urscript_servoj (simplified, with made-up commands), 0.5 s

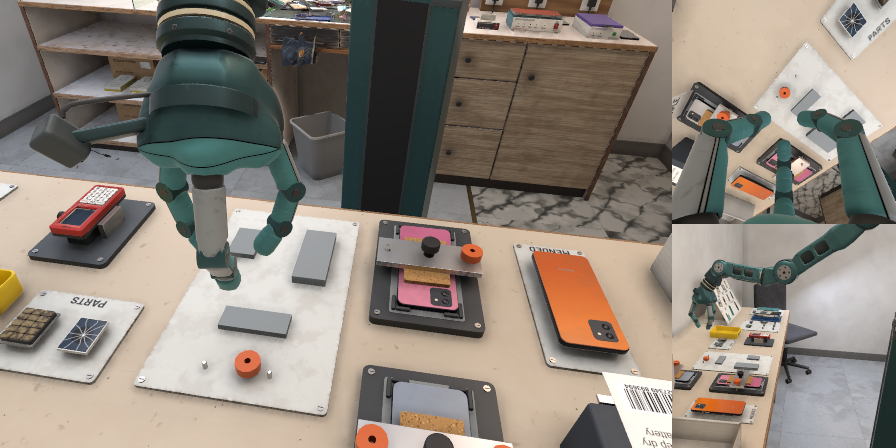R joints -6 45 50 16 -58 155, 670 92 971, 0 0 -100, -89 -45 0, 37, tips 0 -27 153, 24 14 153, -23 13 152. Torso joints 796. Base. Camera 891 276 1208, -74 -31 -60, -41 91 3
servoj([-0.1108, 0.7891, 0.8643, 0.2751, -1.0042, 2.7129])
rq_move(191)
set_thumb([0.000, -0.027, 0.153])
set_index([0.024, 0.014, 0.153])
set_middle([-0.023, 0.013, 0.152])
set_torso([0.796])
set_base([0.000, 0.000, 0.0000])

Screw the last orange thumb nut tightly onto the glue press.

servoj([-0.1107, 0.7880, 0.8518, 0.2779, -0.9910, 2.7081])
rq_move(190)
set_torso([0.749])
set_base([0.000, 0.000, -0.0004])
